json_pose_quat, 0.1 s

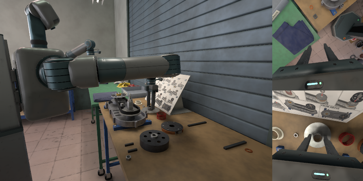R 668 -145 858, 0 0 -100, -39 -92 0, 57. L 487 380 1065, 0 0 -100, -80 -60 0, 56. Base. Camera -74 -775 1188, 67 71 -21, 73 -69 -1
{"right": {"position": [0.668, -0.145, 0.858], "rotation": [0.000, -0.980, 0.199, 0.002], "gripper": 0.057}, "left": {"position": [0.487, 0.380, 1.065], "rotation": [0.001, -0.894, 0.448, 0.000], "gripper": 0.056}, "base": [0.000, 0.000, 0.000]}

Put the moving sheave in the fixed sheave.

{"right": {"position": [0.667, -0.145, 0.851], "rotation": [0.001, -0.980, 0.199, 0.001]}}
